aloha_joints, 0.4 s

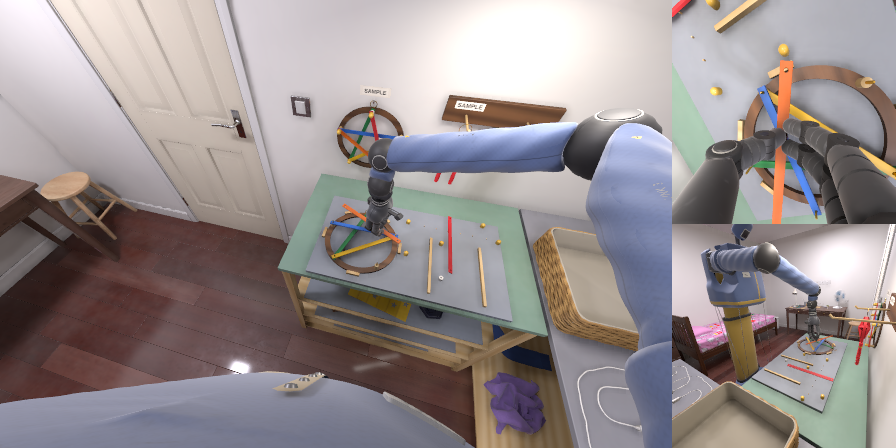R joints 86 14 -111 94 -72 -17 17, 758 18 113, 18 -9 -98, -87 45 -20, 0, tips 0 -9 176, 15 8 178, -15 8 178. Torso joints 877. Base. Camera 132 17 887, 60 17 -78, 27 -96 0
[1.497, 0.246, -1.937, 1.637, -1.250, -0.292, 0.300, 0.00, 0.000, -0.009, 0.176, 0.015, 0.008, 0.178, -0.015, 0.008, 0.178, 0.877, 0.000, 0.000, 0.000]

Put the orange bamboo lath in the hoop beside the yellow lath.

[1.492, 0.227, -1.934, 1.692, -1.215, -0.140, 0.506, 0.00, 0.000, 0.015, 0.162, 0.015, -0.011, 0.168, -0.015, -0.011, 0.168, 0.877, 0.000, 0.000, 0.000]
